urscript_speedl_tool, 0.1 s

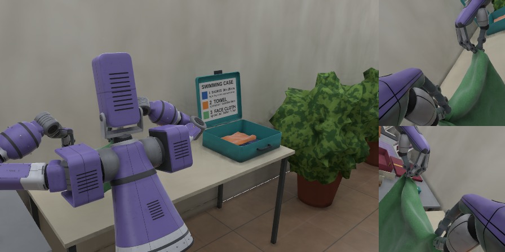R -342 590 1441, -20 98 3, -97 -20 14, 0, tips 17 42 122, 21 59 125, 3 56 125, -12 52 122. L -502 589 1312, 1 98 21, -4 21 -98, 0, tips 15 -51 120, 24 -51 124, 4 -56 125, -13 -51 122. Base. Camera 922, 1 33 94, 100 -3 0

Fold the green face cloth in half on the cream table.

speedl(in_tool([0.000, 0.000, 0.000, 0.00, 0.00, 0.00]), a=5) # right
rq_move(255) # right
set_thumb([0.000, 0.000, 0.000]) # right
set_index([0.000, 0.000, 0.000]) # right
set_middle([0.000, 0.000, 0.000]) # right
set_ring([0.000, 0.000, 0.000]) # right
speedl(in_tool([0.000, 0.000, 0.000, 0.00, 0.00, 0.00]), a=5) # left
rq_move(255) # left
set_thumb([0.000, 0.000, 0.000]) # left
set_index([0.000, 0.000, 0.000]) # left
set_middle([0.000, 0.000, 0.000]) # left
set_ring([0.000, 0.000, 0.000]) # left
set_base([0.000, 0.000, 0.00])
